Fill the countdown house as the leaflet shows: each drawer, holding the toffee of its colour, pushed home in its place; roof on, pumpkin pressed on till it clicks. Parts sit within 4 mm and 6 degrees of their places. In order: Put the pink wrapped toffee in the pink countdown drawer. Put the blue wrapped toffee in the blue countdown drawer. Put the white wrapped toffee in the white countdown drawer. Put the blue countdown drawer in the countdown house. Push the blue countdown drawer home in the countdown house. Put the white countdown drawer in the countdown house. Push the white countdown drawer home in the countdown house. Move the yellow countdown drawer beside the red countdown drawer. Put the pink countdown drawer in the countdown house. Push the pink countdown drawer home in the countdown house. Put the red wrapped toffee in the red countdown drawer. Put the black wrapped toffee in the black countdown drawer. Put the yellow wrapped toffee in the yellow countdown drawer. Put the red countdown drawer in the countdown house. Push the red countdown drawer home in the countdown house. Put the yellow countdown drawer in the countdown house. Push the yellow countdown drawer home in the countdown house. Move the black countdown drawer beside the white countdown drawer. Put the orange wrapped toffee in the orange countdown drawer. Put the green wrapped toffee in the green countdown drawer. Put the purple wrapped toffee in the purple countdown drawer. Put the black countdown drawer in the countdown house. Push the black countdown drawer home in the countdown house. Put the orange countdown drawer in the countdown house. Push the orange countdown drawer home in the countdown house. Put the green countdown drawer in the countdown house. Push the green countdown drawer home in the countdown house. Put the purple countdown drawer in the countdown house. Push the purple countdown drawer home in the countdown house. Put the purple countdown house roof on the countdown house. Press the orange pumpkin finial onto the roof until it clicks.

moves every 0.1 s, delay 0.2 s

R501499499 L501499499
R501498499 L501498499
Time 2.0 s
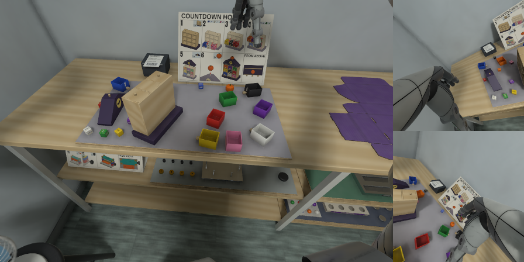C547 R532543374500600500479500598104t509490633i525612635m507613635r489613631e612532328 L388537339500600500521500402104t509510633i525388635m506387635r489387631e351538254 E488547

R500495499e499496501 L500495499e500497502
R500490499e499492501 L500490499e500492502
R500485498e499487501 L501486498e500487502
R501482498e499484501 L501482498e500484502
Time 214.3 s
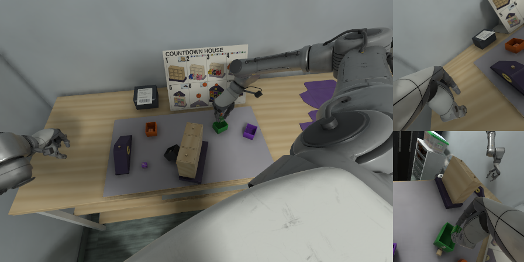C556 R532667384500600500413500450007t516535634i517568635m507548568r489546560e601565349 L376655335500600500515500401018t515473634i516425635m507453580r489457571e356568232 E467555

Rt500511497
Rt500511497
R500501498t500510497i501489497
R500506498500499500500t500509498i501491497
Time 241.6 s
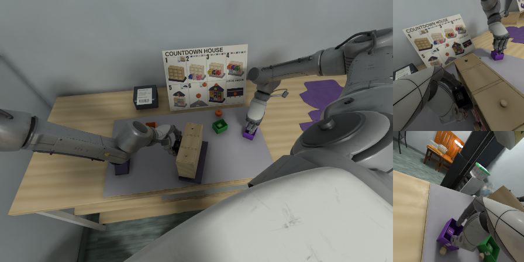C556 R567676375498600501456500410014t515529634i516572635m507547573r489545565e605564345 L482662342533593485478493403045t514480634i526420635m507419635r488454560e400558291 E467555

Rt500501500i500501500m500500507r500498506 L500499498t500499500i500500501m500501500
Rt500505499i501496499m500500506r500499505 L501500498t500501500i500499500m500499500
Rt500507499i501494499m500500501r500500501
Rt500498500i500500501m499500502r500500502 Lt500501500i500500499m500499500
L499499499t500501500i500499500
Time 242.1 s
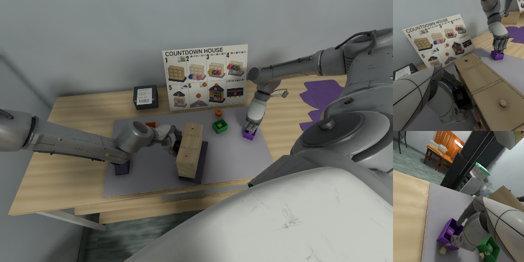C556 R567676375498600501456500410013t515530634i516572635m507547578r489543569e605564345 L482662342533593485478493403048t513482634i526418636m507418636r488454560e401558291 E467555

Rt499495501m500500502 L494499500501500499500t499504500i500495500m500495500r500500501
Rm500500501 L486499502501500497500t499506500i500493500m500494500r500502505
L476499503502500496500t499504500i500495500r501503507
L468499503503501494500r501503507
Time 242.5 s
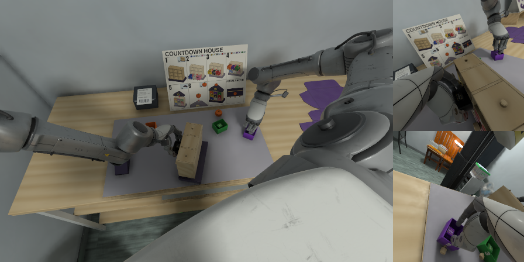C556 R567676375498600501456500410013t515530634i517572636m507547579r489543571e605564345 L481662343534593486478493403051t513484634i526416636m507416636r488454560e399559290 E467555

Rt500499500 L468499499503501494500r501501506
L475499490502500496500r500500504
Ri499501499 L488499484501500497500t500499500
L501499482r500500502
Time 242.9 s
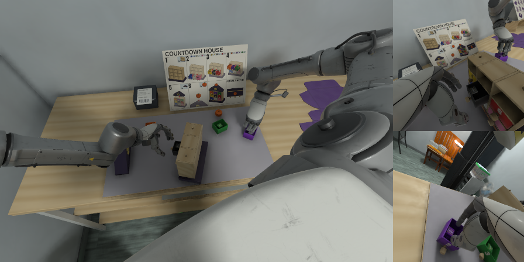C556 R567676375498600501456500410014t515529634i517572636m507546580r489543571e605564345 L470662344540591488476498403060t512488634i526411636m507411636r489457568e387566280 E467555

L509500485r500500501
L513500490
Ri500500501 L514499494
R499499499 L514499496
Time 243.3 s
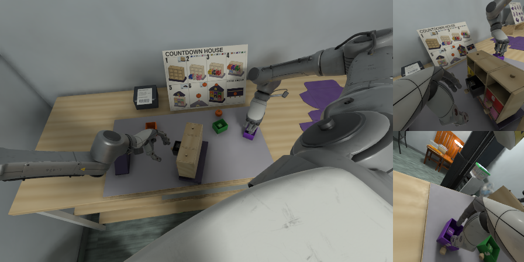C556 R567676375498600501456500410014t515529634i516572635m507547580r489543571e605564345 L468662338542590489476500403060t512487634i526411636m507411636r489457571e382569275 E467555

L515499496
L517499495
L517499495
Rt500499500 L513499497
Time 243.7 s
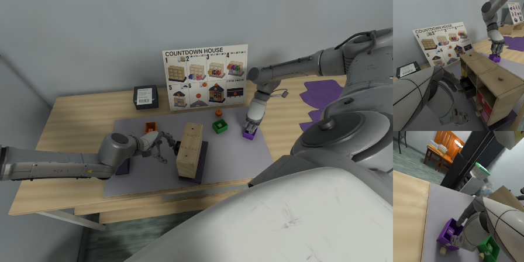C556 R567676375498600501456500410014t515529634i516572636m507547580r489543571e605564345 L475662336543590489476499403060t512487634i526411636m507411636r489457571e385569278 E467555

L509499497
L505499497501500500500
L502499498
Ri500501499 L501499498
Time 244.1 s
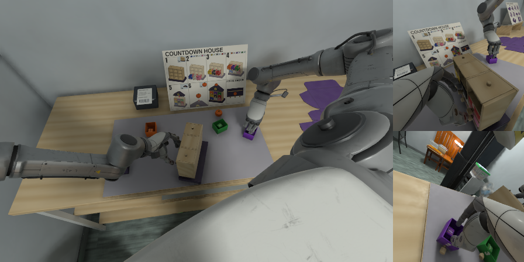C556 R567676375498600501456500410014t515529634i516572636m507547580r489543571e605564345 L481662335542590489476499403060t512487634i526411636m507411636r489457571e388570280 E467555

hold
hold
Rt500499500i500501500
R500497499t499496501i499502501 L498499499
R500493499 L493499500
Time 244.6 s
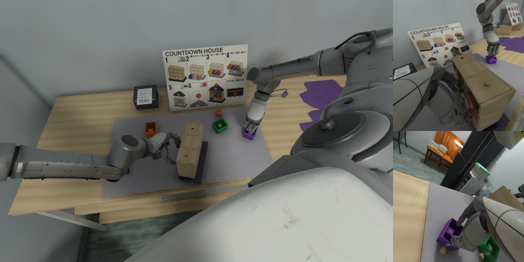C556 R567676375498600501456500410014t515529634i517572635m507547580r489543571e605564345 L482662335543590490476500403060t512487634i526412636m507411636r489457571e388571280 E467555

R500488498i500502500 L484499499
R499484498t500500499 L475498495500500501500
R499483499t500501499 L466498488500500502500e480490485
R500486499 L458497480501499503500e474488478
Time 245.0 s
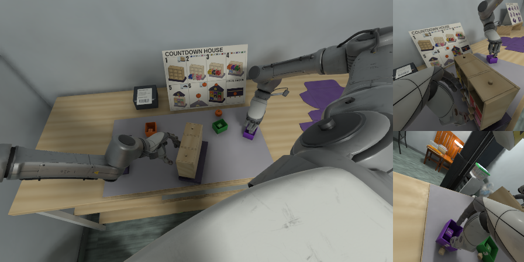C556 R567673374498600501456500410019t514526635i516574636m507547580r489543571e606562344 L478662335542590490476500403060t512487634i526412636m507411636r489457571e386570278 E467555

R500491498 L453497473501499504500e470488471
L452497469501499504500e470486468
L452497468501499504500e471487465
L452497468500499505500
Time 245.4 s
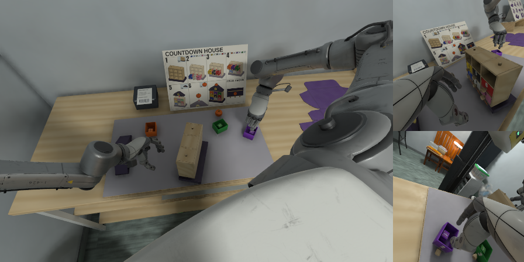C556 R567668375498600501456500410018t515527634i517575635m507547580r489543571e608558344 L461661327538592491477500403060t512487634i526412636m507411636r489457571e374565268 E467555

L452497467500499505500
L451497467500499505500
L451498467500499504500
L451497468501499504500
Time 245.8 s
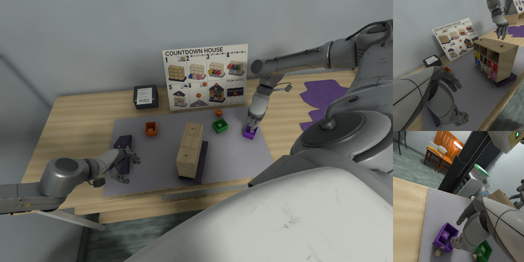C556 R567667375498600501456500410018t515527634i517575635m507547580r489543571e608558344 L439659314532595494479500402060t512487634i526412636m507411636r489457571e362559251 E467555

L452497468501499505500
L452497468500499505500e489486456
L452498468500499504500e492489455
L451498468500499504500
